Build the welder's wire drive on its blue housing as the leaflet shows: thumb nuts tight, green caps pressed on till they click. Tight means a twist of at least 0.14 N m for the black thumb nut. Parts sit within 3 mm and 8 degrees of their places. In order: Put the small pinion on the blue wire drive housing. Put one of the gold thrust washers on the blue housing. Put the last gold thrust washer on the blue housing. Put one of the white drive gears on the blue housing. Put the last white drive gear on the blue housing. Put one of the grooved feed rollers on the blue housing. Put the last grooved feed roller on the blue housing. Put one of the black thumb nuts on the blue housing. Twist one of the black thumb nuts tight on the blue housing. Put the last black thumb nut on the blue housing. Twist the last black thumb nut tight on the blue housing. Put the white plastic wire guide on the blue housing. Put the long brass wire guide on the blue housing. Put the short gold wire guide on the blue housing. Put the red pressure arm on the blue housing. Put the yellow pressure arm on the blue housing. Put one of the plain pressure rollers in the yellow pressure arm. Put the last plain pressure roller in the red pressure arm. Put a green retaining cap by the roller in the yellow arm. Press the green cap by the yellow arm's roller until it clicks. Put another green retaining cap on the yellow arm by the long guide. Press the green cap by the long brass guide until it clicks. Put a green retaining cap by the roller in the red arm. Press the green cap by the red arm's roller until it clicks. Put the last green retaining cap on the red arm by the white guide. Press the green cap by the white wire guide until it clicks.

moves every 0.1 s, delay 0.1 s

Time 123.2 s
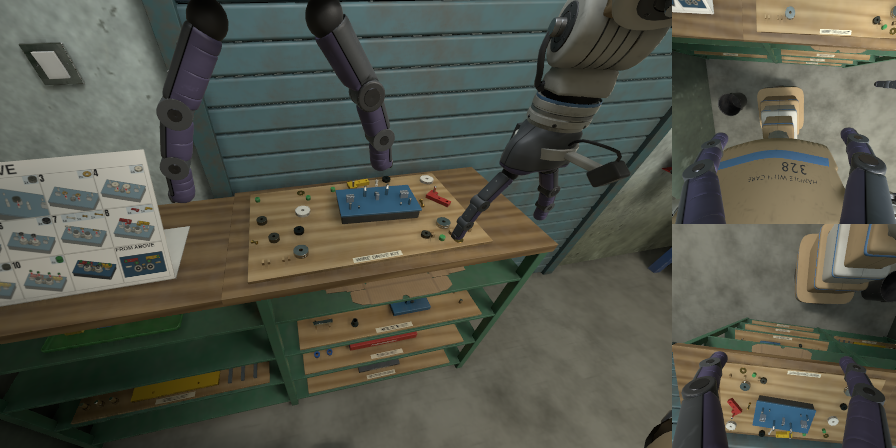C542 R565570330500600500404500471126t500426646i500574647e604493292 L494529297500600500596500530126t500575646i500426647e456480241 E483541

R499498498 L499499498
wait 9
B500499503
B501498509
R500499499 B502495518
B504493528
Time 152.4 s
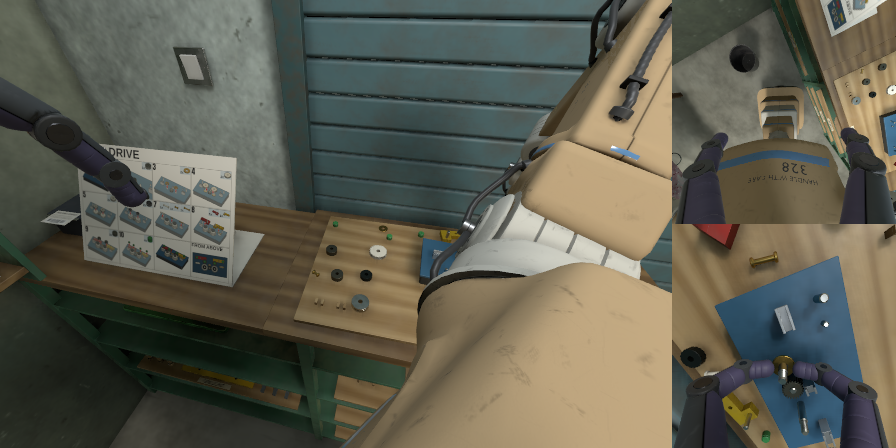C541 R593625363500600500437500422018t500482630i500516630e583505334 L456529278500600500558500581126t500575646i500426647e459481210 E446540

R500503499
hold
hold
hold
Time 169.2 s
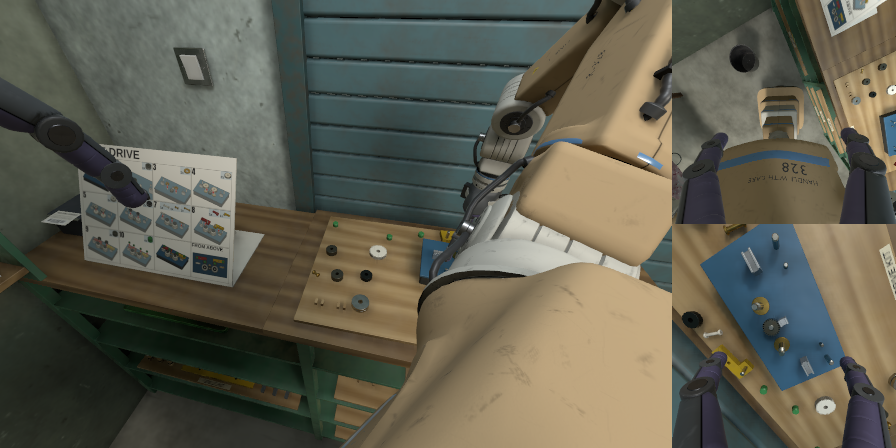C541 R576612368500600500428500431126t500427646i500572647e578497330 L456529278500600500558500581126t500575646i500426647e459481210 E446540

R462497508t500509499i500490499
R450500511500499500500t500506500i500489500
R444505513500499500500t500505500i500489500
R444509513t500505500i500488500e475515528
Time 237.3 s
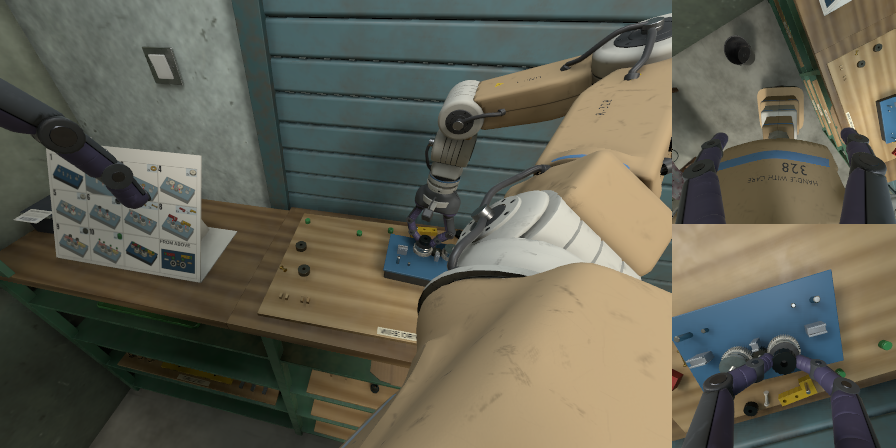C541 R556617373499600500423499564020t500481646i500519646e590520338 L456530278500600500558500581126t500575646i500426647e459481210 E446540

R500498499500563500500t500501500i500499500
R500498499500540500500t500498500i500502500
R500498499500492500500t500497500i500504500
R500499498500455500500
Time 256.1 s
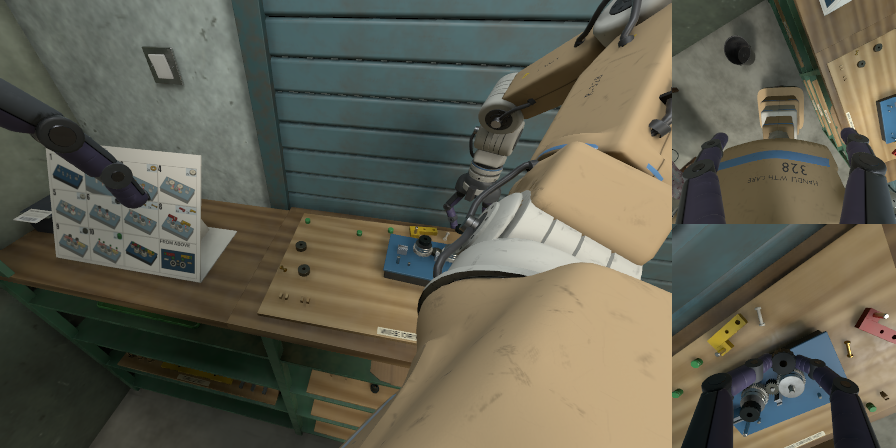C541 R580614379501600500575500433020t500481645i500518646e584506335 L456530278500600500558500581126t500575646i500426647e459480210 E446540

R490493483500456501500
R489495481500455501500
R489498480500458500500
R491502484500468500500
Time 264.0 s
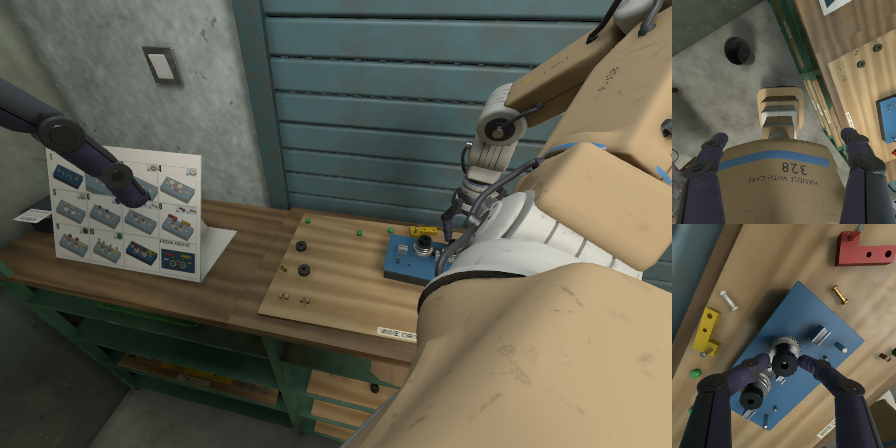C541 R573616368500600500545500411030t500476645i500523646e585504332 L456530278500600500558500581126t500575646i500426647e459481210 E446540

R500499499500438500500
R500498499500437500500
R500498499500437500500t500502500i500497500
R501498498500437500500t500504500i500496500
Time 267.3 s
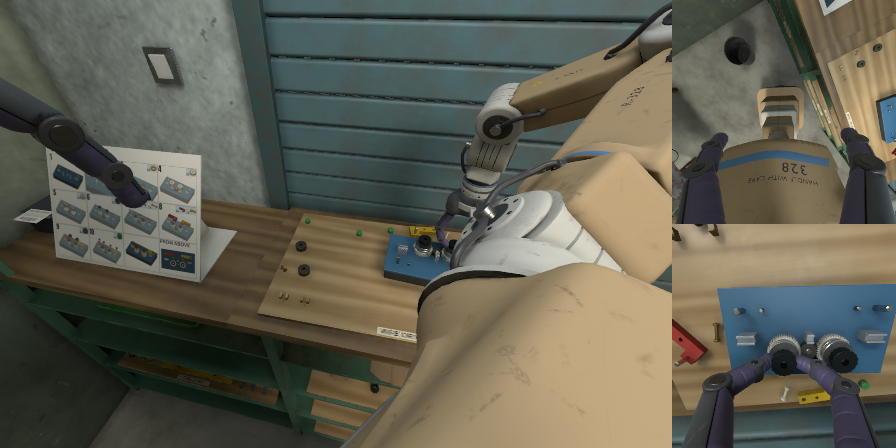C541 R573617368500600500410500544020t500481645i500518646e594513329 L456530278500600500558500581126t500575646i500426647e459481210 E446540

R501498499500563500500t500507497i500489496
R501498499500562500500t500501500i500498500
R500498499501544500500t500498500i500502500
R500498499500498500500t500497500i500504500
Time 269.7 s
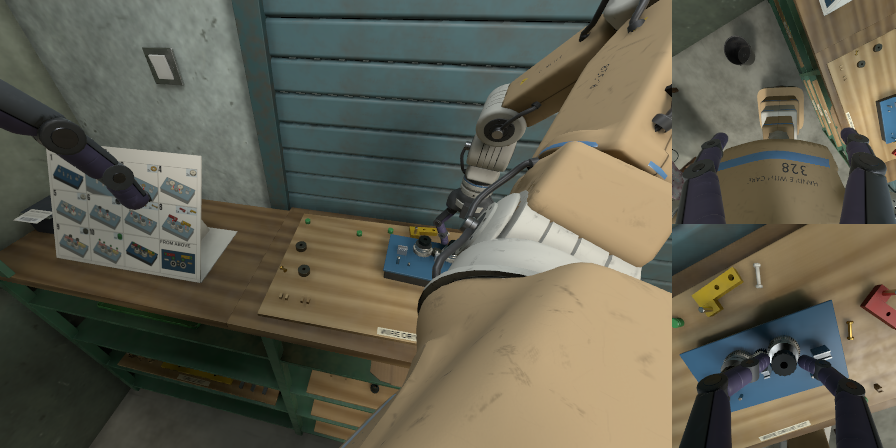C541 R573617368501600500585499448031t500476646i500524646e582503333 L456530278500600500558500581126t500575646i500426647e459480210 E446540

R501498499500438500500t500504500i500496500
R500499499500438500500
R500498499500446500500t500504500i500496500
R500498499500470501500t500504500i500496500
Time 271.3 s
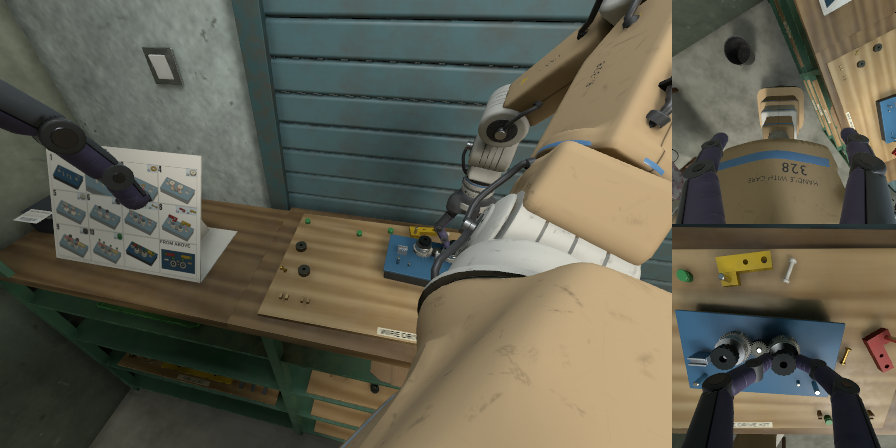C541 R573617368500600500594500465022t500480646i500519646e582502332 L456530278500600500558500581126t500575646i500426647e459480210 E446540

R500498498500562500500
R499499499500564500500
R499498499500563500500
R500498499500563500500
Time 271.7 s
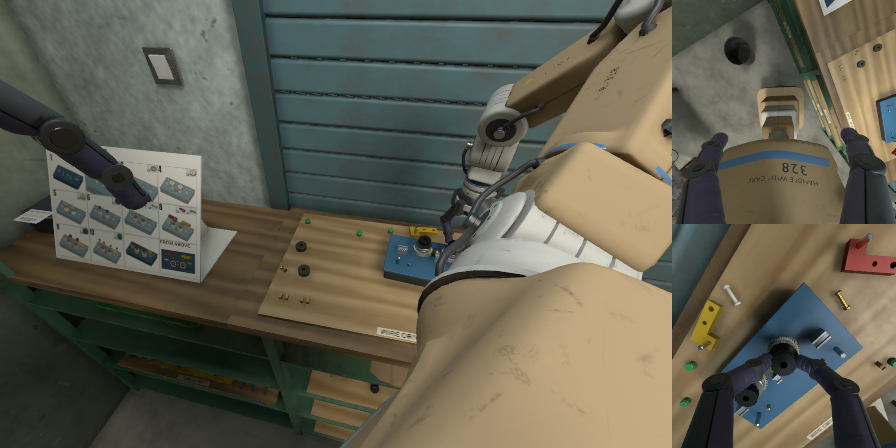C541 R573617368500600500533500405022t500480646i500519646e586505331 L456530278500600500558500581126t500575646i500426647e459480210 E446540

R500498499500563500500
R500498499501563500500
R500499499501563500500
R500499499500562500500
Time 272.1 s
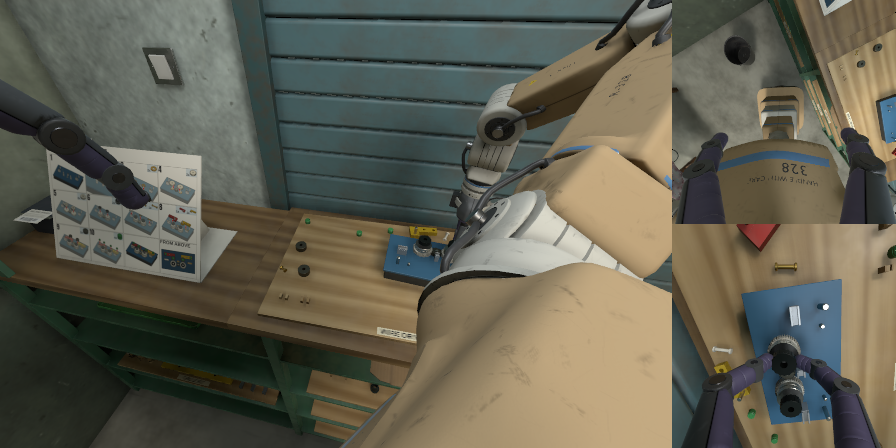C541 R573617368500600500446500416022t500481646i500519646e589508330 L456530278500600500558500581126t500575646i500426647e459481210 E446540

R500498500500562500500
R500498500500562500500
R500499499500563500500
R500499499500563500500
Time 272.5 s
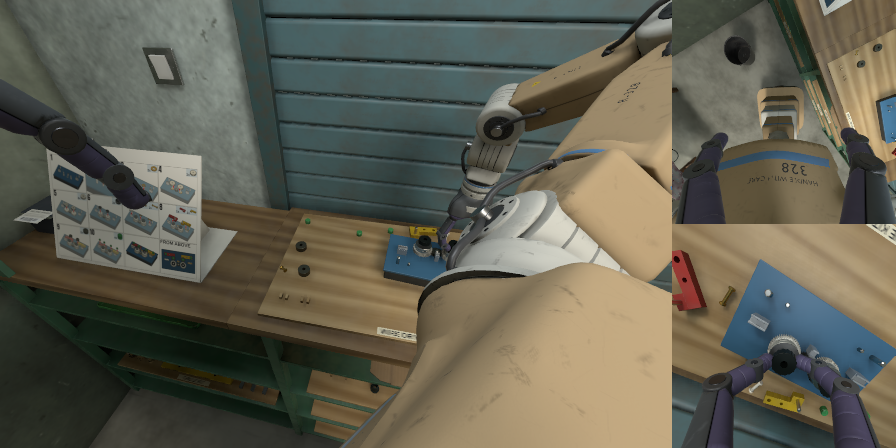C541 R573617368500600500401500490022t500481646i500519646e592511330 L456530278500600500558500581126t500575646i500426647e459481210 E446540

R501498499500562500500
R501498499501563500500
R501498499501563500500t500511496i500484494
R501498499500564500500t500505499i500493498
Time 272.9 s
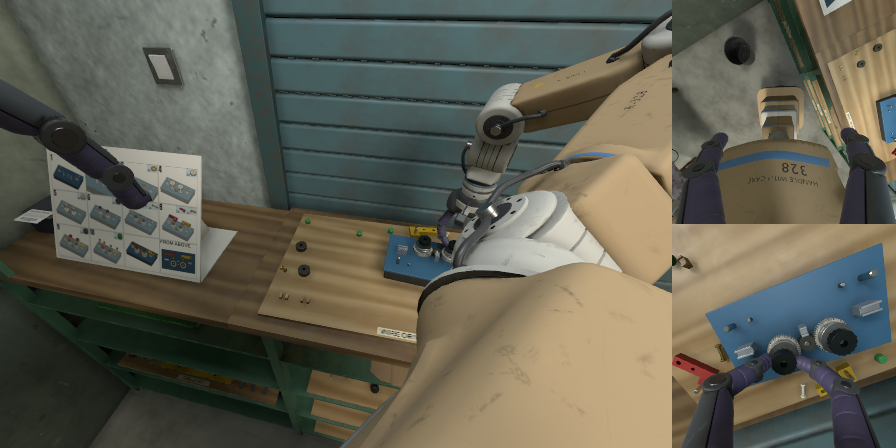C541 R573617368500600500429500571021t500480646i500519646e595514329 L456530278500600500558500581126t500575646i500426647e459481210 E446540

R501499499500560500500t500499500i500501500
R500499499500523500500t500497500i500503500
R499498498500475500500t500497500i500504500
R500498498500445500500e496497502
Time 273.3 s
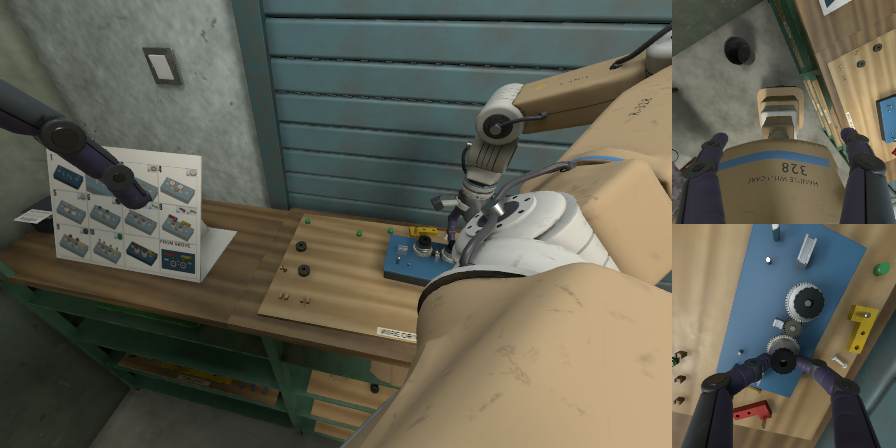C541 R573617368500600500492500600025t500478646i500520647e596517329 L456530278500600500558500581126t500575646i500426647e459481210 E446540

R500498498500437500500
R500498499500438500500i500502500
R500498499500438500500
R500498498500437500500t500499500
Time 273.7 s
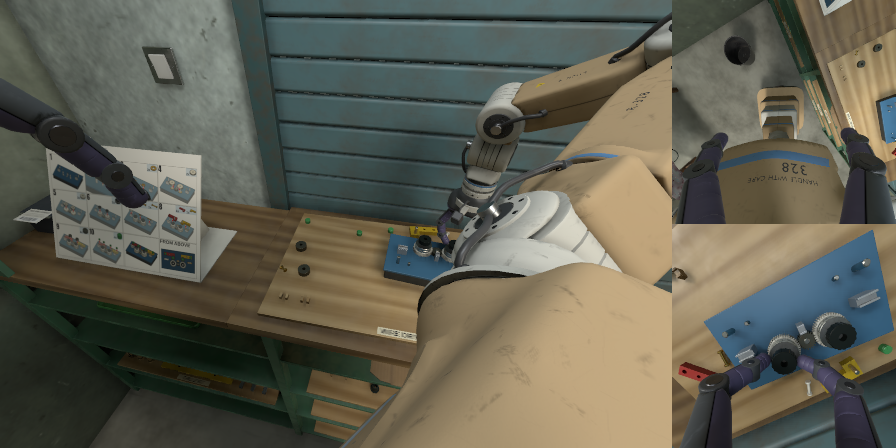C541 R573616368500600500422500562029t500477646i500523647e595514329 L456530278500600500558500581126t500575646i500426647e459481210 E446540

R500498498500436500500
R500498499500438500500
R500499499500437500500
R500499498500437500500
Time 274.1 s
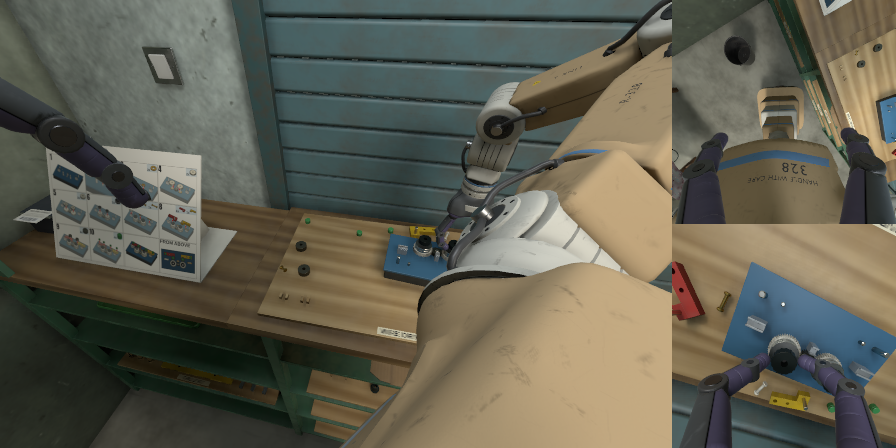C541 R573616368500600500403500477031t500476646i500524647e592510330 L456530278500600500558500581126t500575646i500426647e459481210 E446540

R500498498500437500500
R500498498500437500500
R500498499500436500500
R500498499500438500500
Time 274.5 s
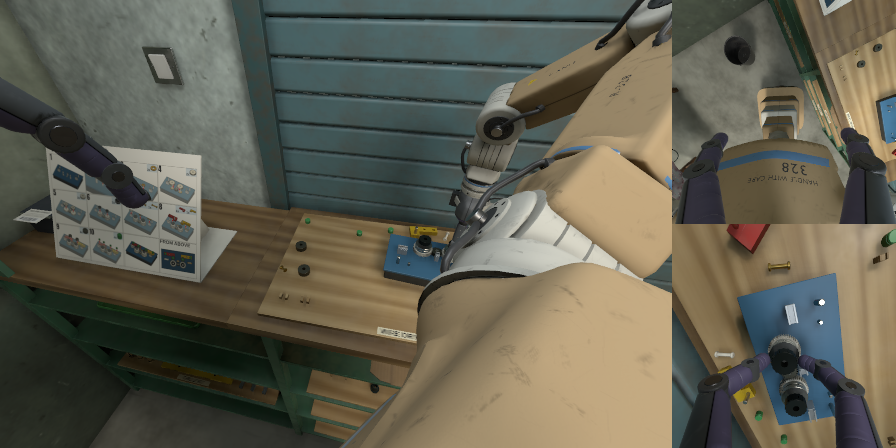C541 R573616368500600500458500409031t500476646i500524647e589507331 L456530278500600500558500581126t500575646i500426647e459481210 E446540

R501498499500438500500
R501498498500438500500
R501498498500437500500
R500498498500437500500
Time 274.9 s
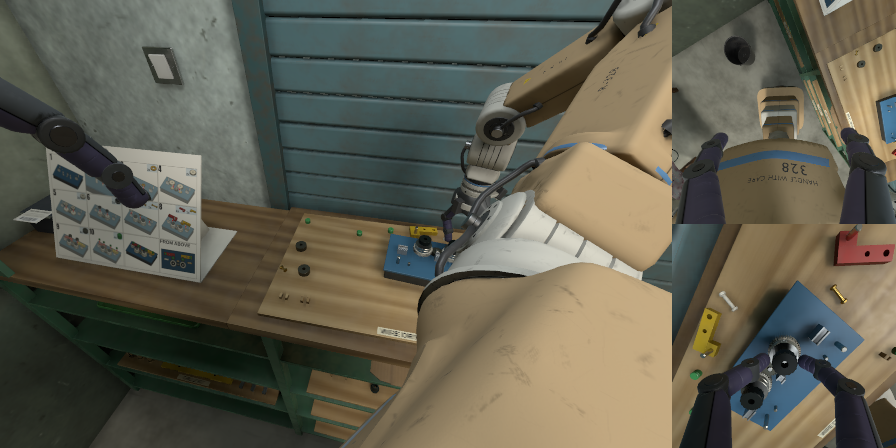C541 R573616368501600500544499410031t500476646i500524647e585504332 L456530278500600500558500581126t500575646i500426647e459481210 E446540

R500498498500437501500
R500498499500438501500
R501498499500438500500t500504500i500496500
R500499499500438500500t500505500i500495500
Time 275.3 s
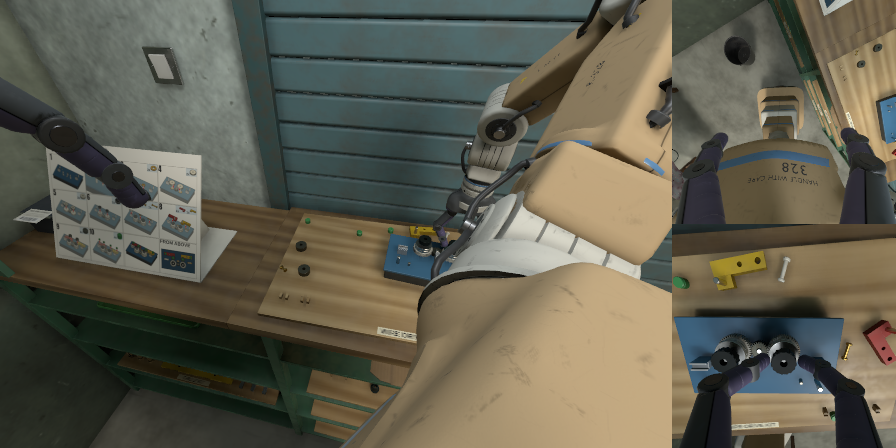C541 R573616368500600500598500480031t500476646i500524647e581501333 L456530278500600500558500581126t500575646i500426647e459481210 E446540

R500499498500440500500t500505500i500495500
R501498498500457500500t500502500i500495500
R501498498500481500500t500504498i500494498
Rt500509496i500488495
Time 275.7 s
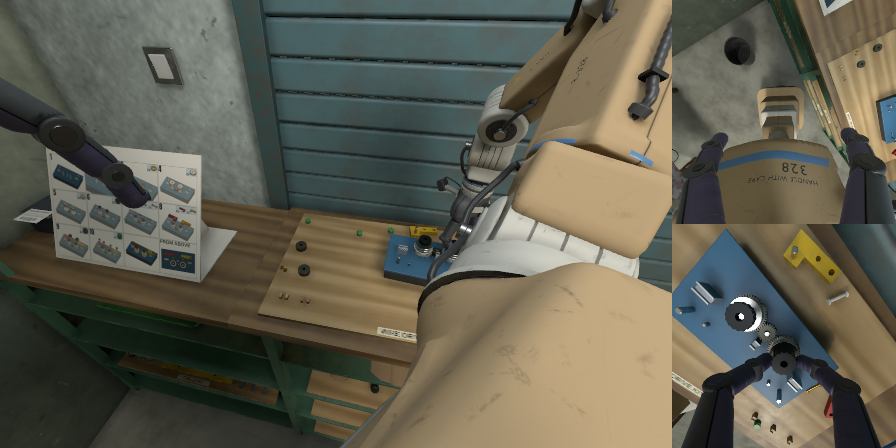C541 R573616368501600500583499556024t500479646i500520647e577499334 L456530278500600500558500581126t500575646i500426647e459481210 E446540

Rt500508497i500489496
R500498499501502501500t500505498i500493497
R500498499501520500500i500494498
R500498499500544500500
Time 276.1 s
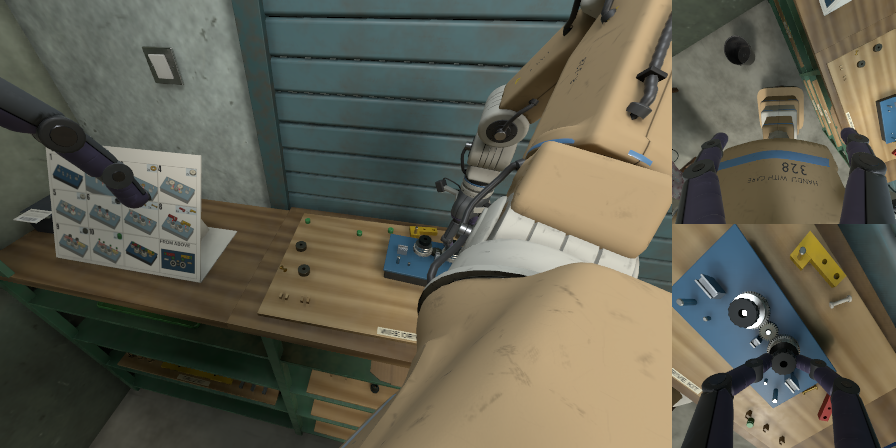C541 R573616368500600500582500557021t500480645i500519646e577499334 L456530278500600500558500581126t500575646i500426647e459480210 E446540

R500498499500559500500t500506498i500492497
R500498499501563500500t500507498i500490497
R500498499501562500500t500509497i500488496
R500498499500563500500t500510497i500486495
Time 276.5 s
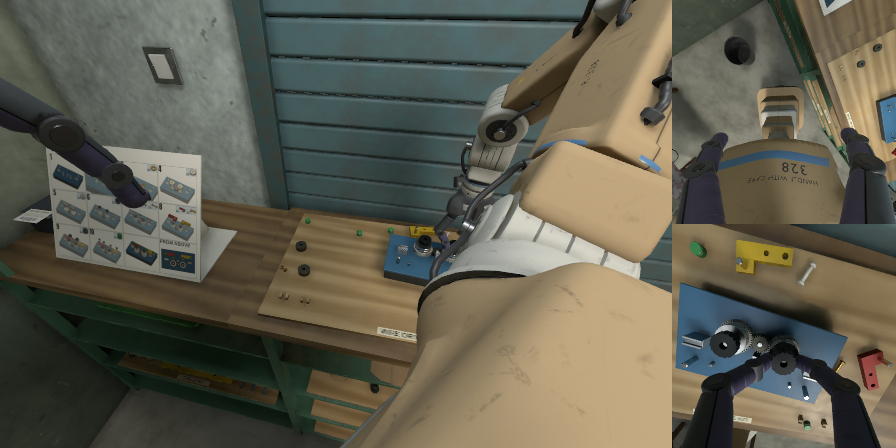C541 R573616368500600500599500489022t500480645i500519646e581501333 L456530278500600500558500581126t500575646i500426647e459481210 E446540

R500498499500563500500t500511496i500484494
R500498499500562500500t500512496i500482493
R501498499500562500500
R501498498500562500500
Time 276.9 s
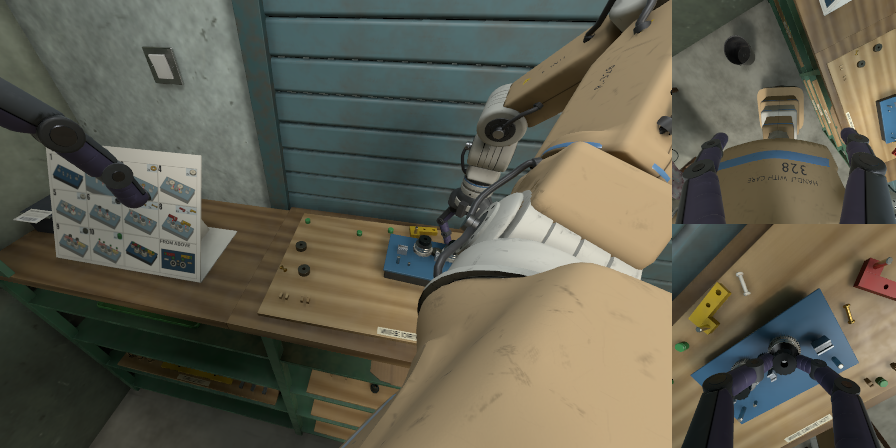C541 R573617368500600500552500415021t500481645i500519646e585504332 L456530278500600500558500581126t500575646i500426647e459481210 E446540

R500498498501564500500
R500498498500563500500
R500498499500563500500
R500498499500563500500
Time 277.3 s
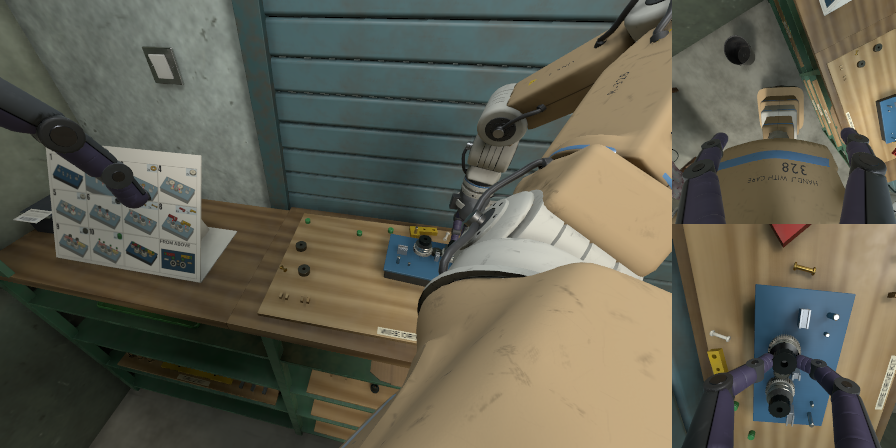C541 R573617368500600500466500406021t500481646i500519646e589507330 L456530278500600500558500581126t500575646i500426647e459481210 E446540

R500498499500562500500
R500498499500563500500
R500498499500563500500
R500498499500562500500
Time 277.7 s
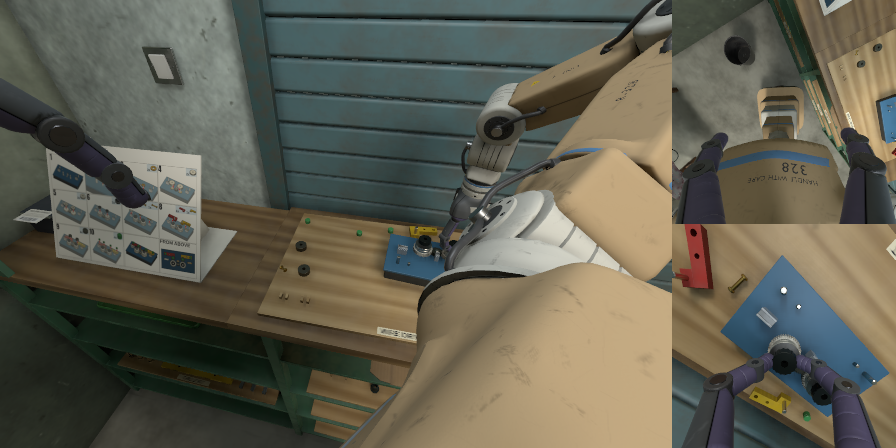C541 R573617368500600500405500468021t500481646i500519646e591510330 L456530278500600500558500581126t500575646i500426647e459481210 E446540

R500498499500564500500
R500498499501564500500
R500498499501562500500
R500498499500562500500t500510496i500485494
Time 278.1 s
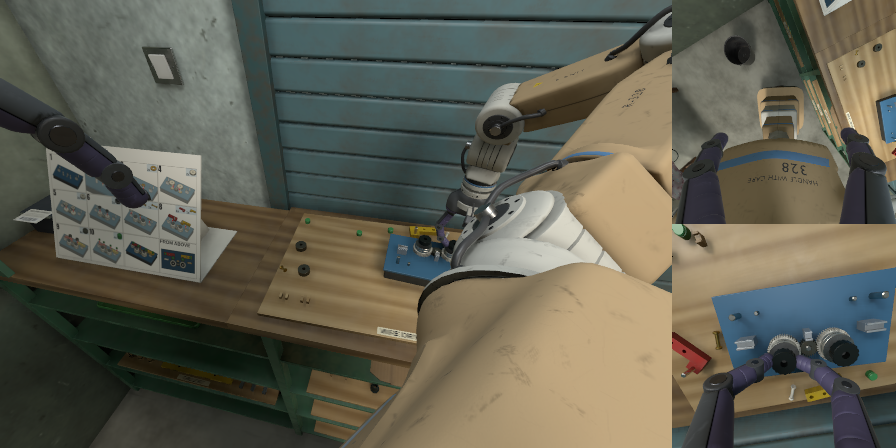C541 R573617368500600500416500555021t500481646i500519646e594513329 L456530278500600500558500581126t500575646i500426647e459481210 E446540

R500498499500562500500t500504499i500494498
R500498499500560500500t500499500i500501500
R500498499500521500500t500498500i500503500
R500498498500475500500t500497500i500504500e500500500
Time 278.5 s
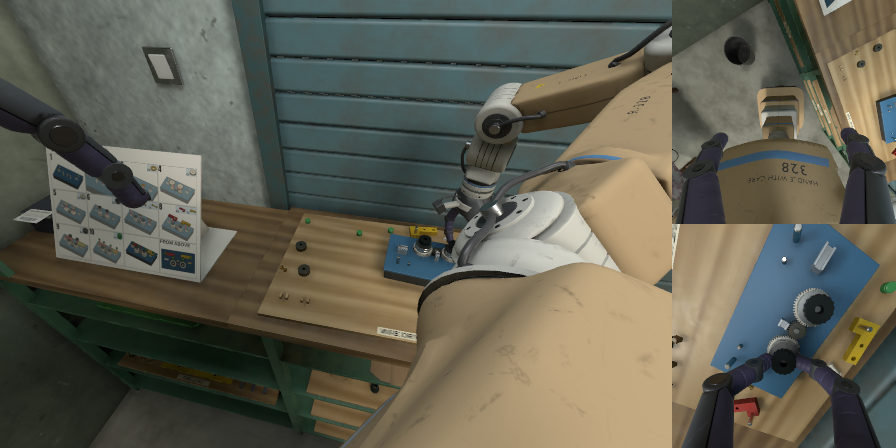C541 R573617368500600500489500599022t500480646i500519646e596516329 L456530278500600500558500581126t500575646i500426647e459481210 E446540

R500498498500445500500
R501498498500437500500
R501498499500436500500t500499500
R500498498500438500500t500499500i500501500
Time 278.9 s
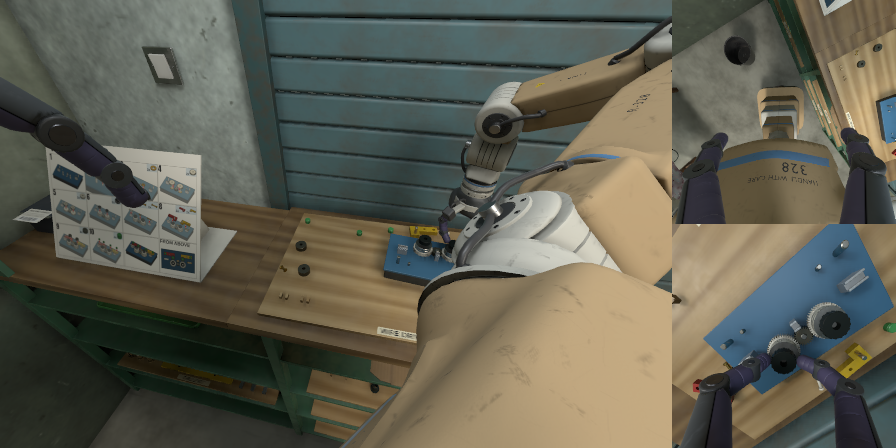C541 R573616368501600500436500577029t500477646i500523646e595515329 L456529278500600500558500581126t500575646i500426647e459481210 E446540

R500498498500439500500
R500498498500437500500
R500499499500437500500
R500499499500436500500
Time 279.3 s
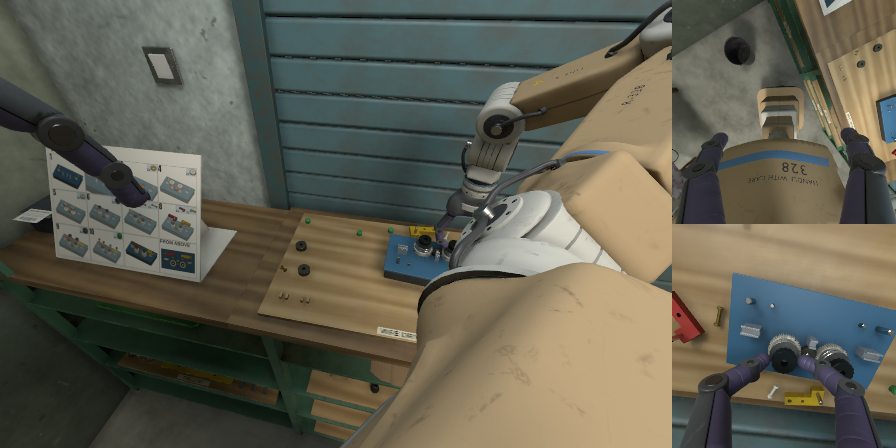C541 R573616368501600500400501500031t500476646i500523646e593511329 L456529278500600500558500581126t500575646i500426647e459481210 E446540

R500498499500437500500
R500498498500437500500
R500498498500438500500
R500498498500436500500
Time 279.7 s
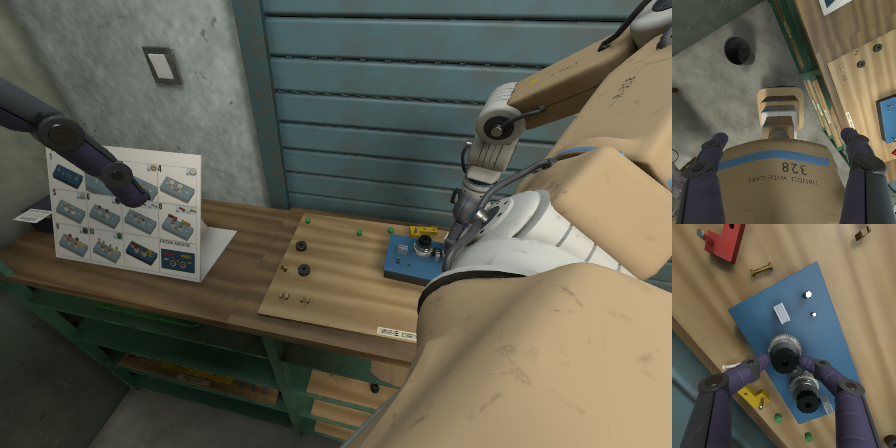C541 R573616368500600500438500422031t500476646i500523646e590508330 L456529278500600500558500581126t500575646i500426647e459481210 E446540

R500498498500436500500
R500498499500438500500
R501498499500439500500
R501498499500438500500
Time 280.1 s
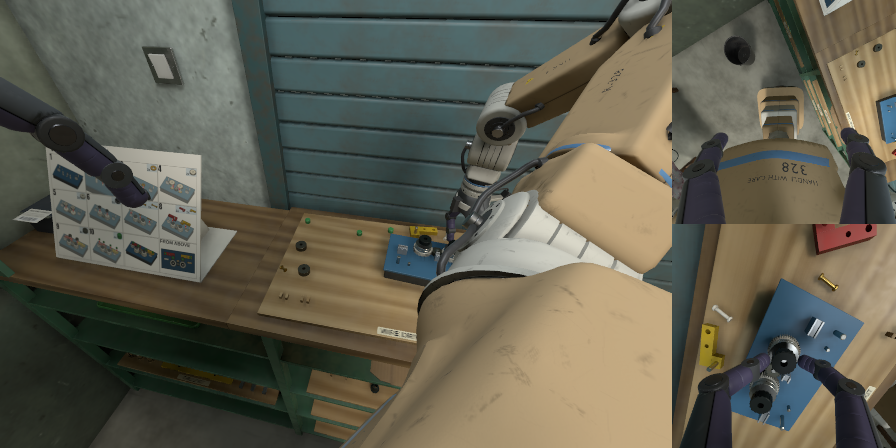C541 R573616368500600500524500403031t500476646i500523646e586505331 L456529278500600500558500581126t500575646i500426647e459481210 E446540

R500498498500437500500
R500498498500438500500
R500498498500437500500
R501499498500438500500t500504500i500497500
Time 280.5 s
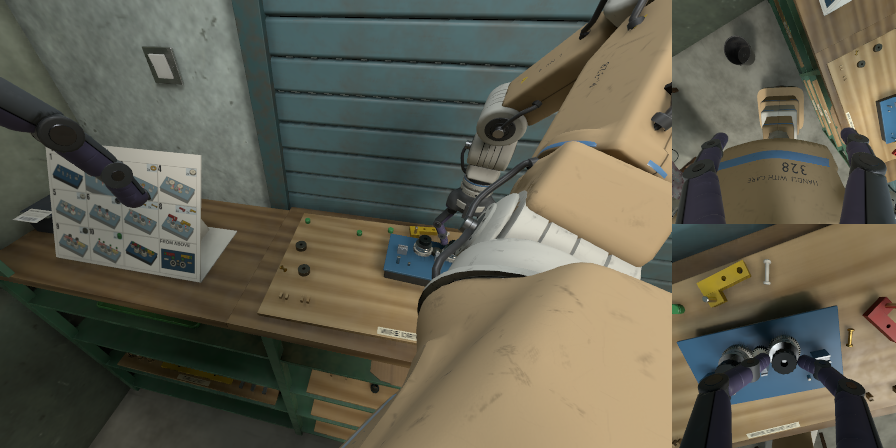C541 R573616368501600500591499458031t500476646i500523646e582502333 L456529278500600500558500581126t500575646i500426647e459481210 E446540

R501499499500436501500t500505500i500496500
R500498499500440501500t500505500
R500498499500457500500t500505500i500496500
R501498498500482500500t500502499i500499500
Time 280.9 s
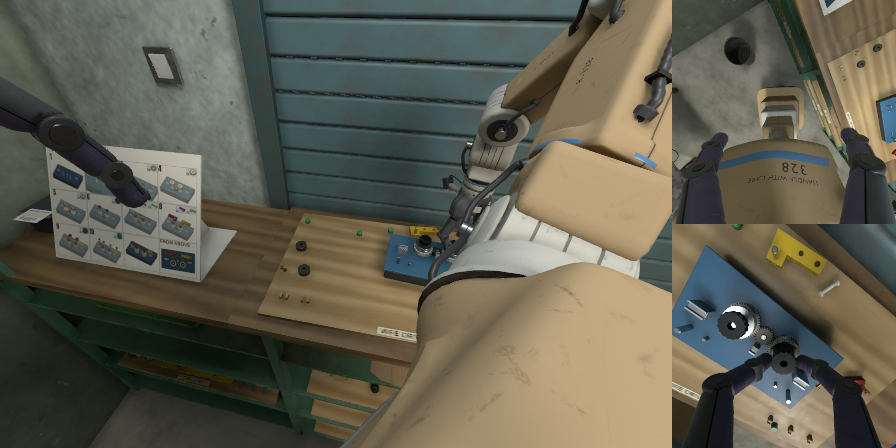C541 R573616368500600500590500545025t500479646i500521646e578500334 L456529278500600500558500581126t500575646i500426647e459481210 E446540

Rt500506497i500491497
Rt500511495i500484494
R500498499500502500500t500514495i500481493
R500498498501520500500t500514495
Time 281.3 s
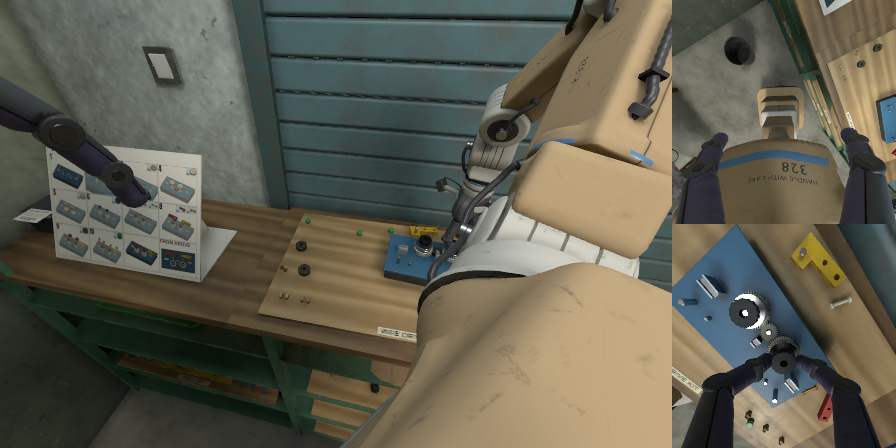C541 R573616368500600500581500558022t500480646i500519646e577499334 L456529278500600500558500581126t500575646i500426647e459480210 E446540

R500498498501544500500
R500498499500558500500
R501498499500561500500
R500498499500563500500
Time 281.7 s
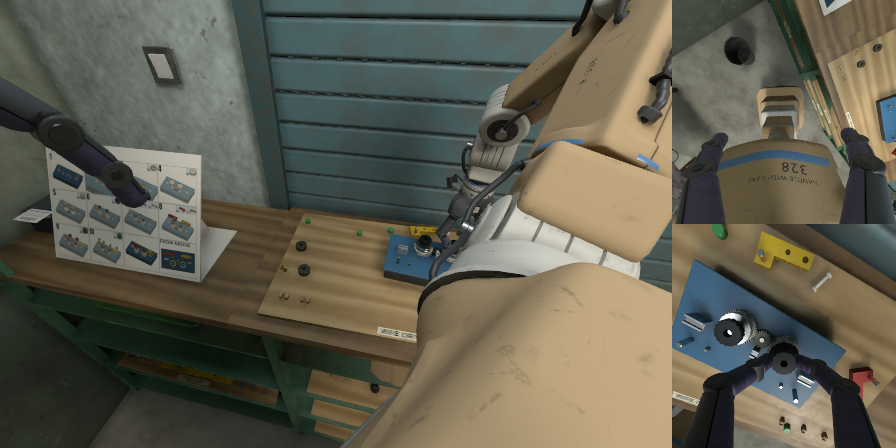C541 R573616368500600500599500511021t500481646i500519646e580500333 L456529278500600500558500581126t500575646i500426647e459480210 E446540

R500498498500564500500
R500498498500563500500
R500498498501563500500
R500498499501563500500
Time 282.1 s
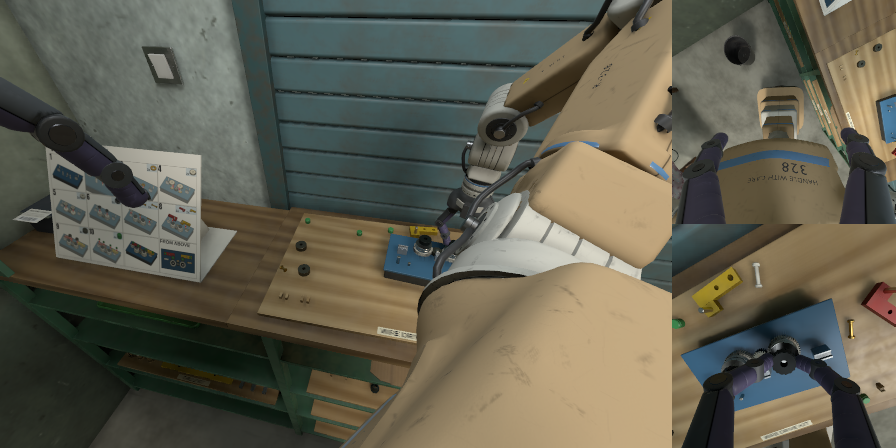C541 R573616368500600500570500429021t500481646i500519646e584503332 L456529278500600500558500581126t500575646i500426647e459481210 E446540

R500498499500562500500
R500498499500562500500
R500498499500562500500
R500498499500563500500
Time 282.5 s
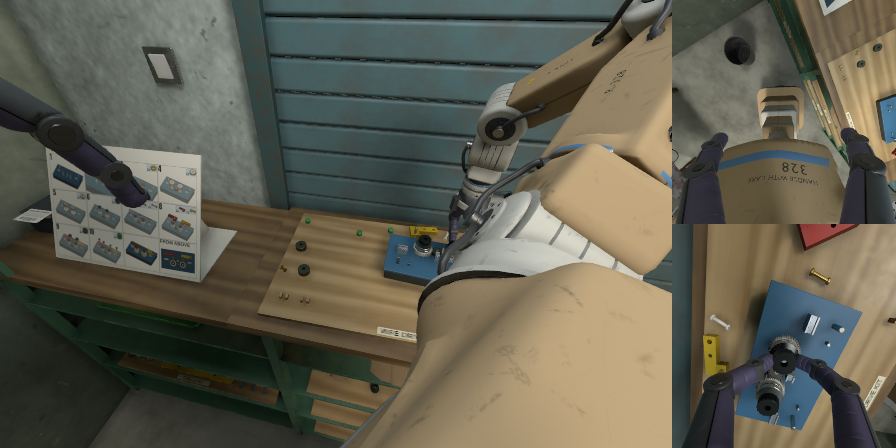C541 R573616368500600500489500401021t500481646i500519646e588506331 L456529278500600500558500581126t500575646i500426647e459481210 E446540

R500498499500563500500
R500498499500563500500
R500498499500564500500
R500498499501564500500
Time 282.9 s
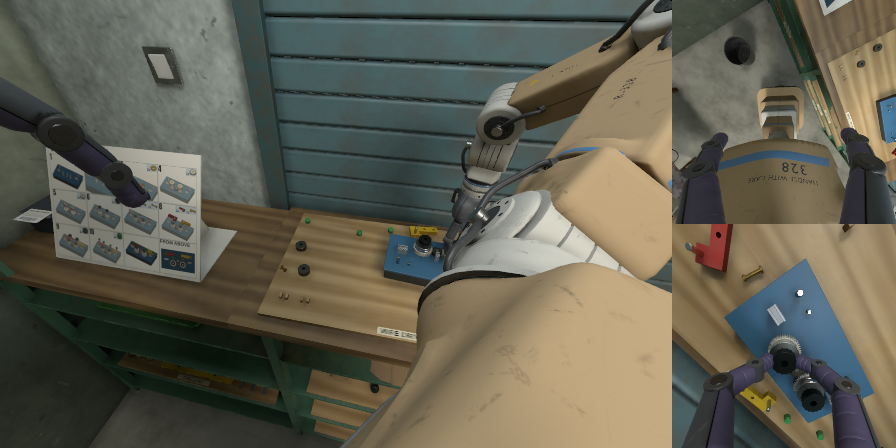C541 R573616368500600500415500447021t500481646i500519646e591509330 L456529278500600500558500581126t500575646i500426647e459481210 E446540

R500498499501563500500
R500498499500562500500
R500498499500563500500
R500498499500563500500
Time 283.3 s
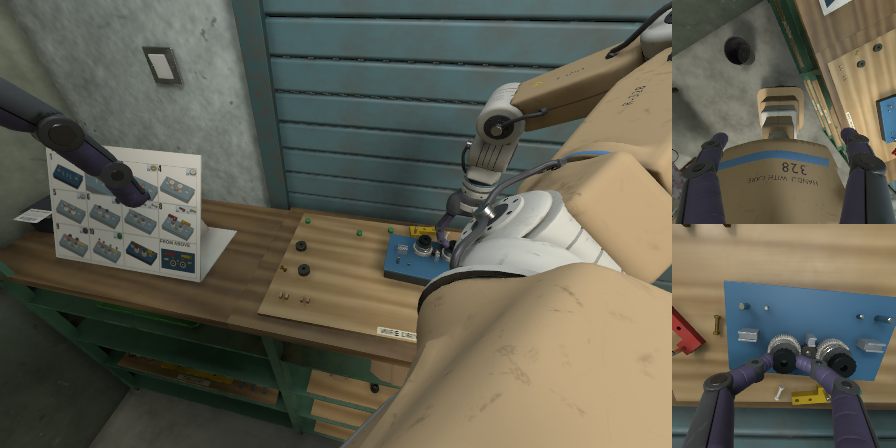C541 R573616368500600500406500534021t500481646i500519646e594512329 L456529278500600500558500581126t500575646i500426647e459481210 E446540

R500498499501563500500t500511496i500484494
R501498499501563500500t500505499i500493498
R500498499500559500500t500499500i500501500
R500498499500523500500t500497500i500503500
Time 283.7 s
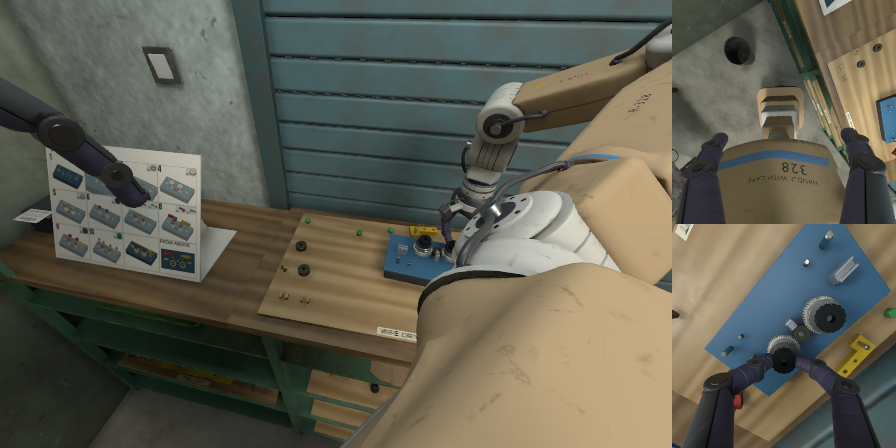C541 R573616368500600500467500594021t500481646i500519646e596515328 L456529278500600500558500581126t500575646i500426647e459481210 E446540

R499499498500474500500t500497500i500503500
R499498498500446500500i500503500e497497502
R500498499500439500500i500502500
R500498499500438500500t500499500
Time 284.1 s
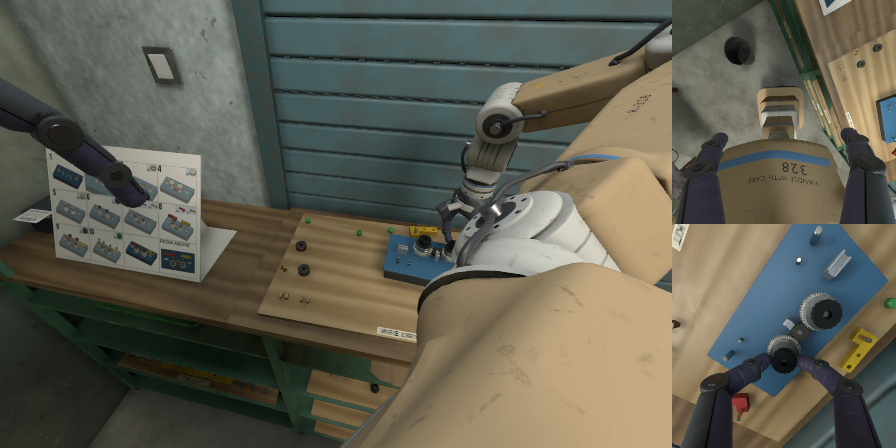C541 R573616368501600500455500589028t500477646i500522646e596515329 L456529278500600500558500581126t500575646i500426647e459481210 E446540

R501499498500438500500i500501500
R500498498500437500500t500499500
R500498498500438500500
R500498499500437500500
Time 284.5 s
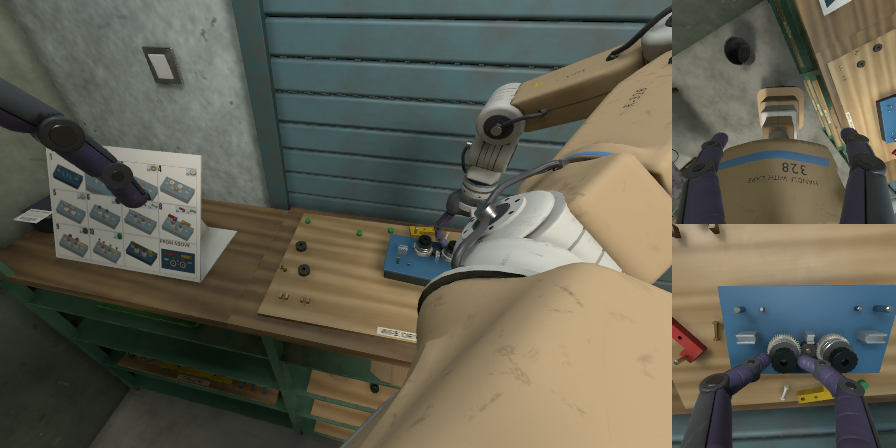C541 R573616368500600500402500522030t500476646i500523646e594512329 L456530278500600500558500581126t500575646i500426647e459481210 E446540

R500498499500438500500
R501498498500437500500
R500498498500438500500
R500498498500437500500
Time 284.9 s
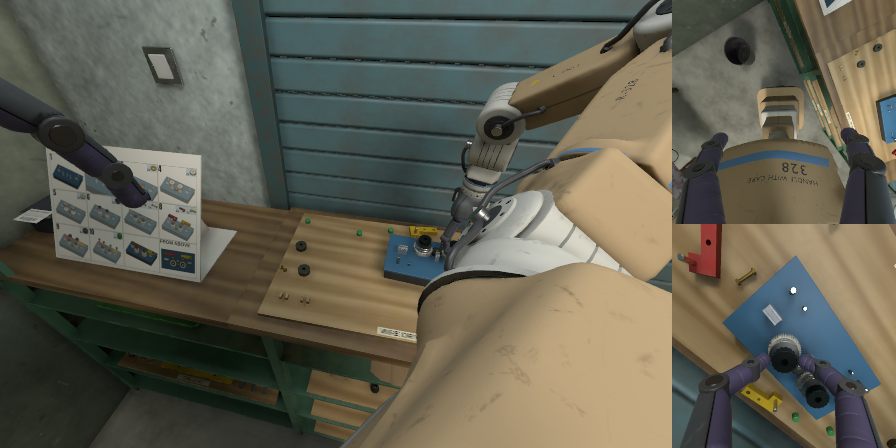C541 R573616368500600500422500437031t500476646i500524646e591509330 L456530278500600500558500581126t500575646i500426647e459481210 E446540

R500498499500438500500
R500499499500437500500
R500499499501437500500
R500498498501437500500
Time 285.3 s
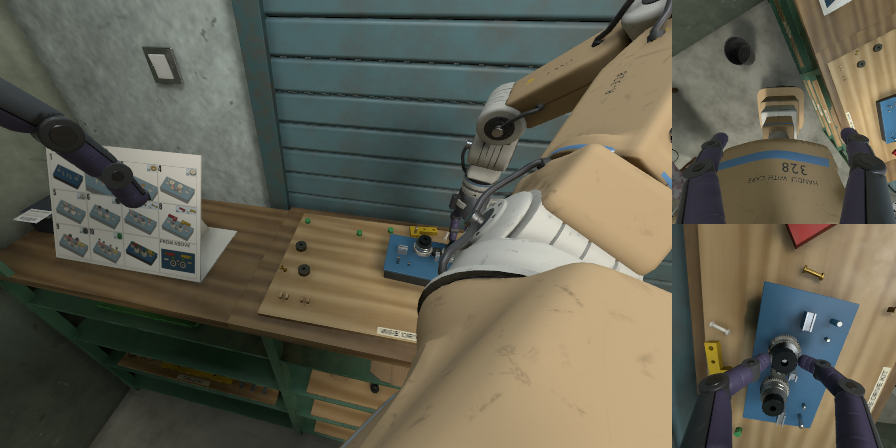C541 R573616368500600500501500400031t500476646i500524646e587506331 L456530278500600500558500581126t500575646i500426647e459481210 E446540

R501498498500437500500
R501498498500438500500
R500498499500438500500
R500498498500438500500
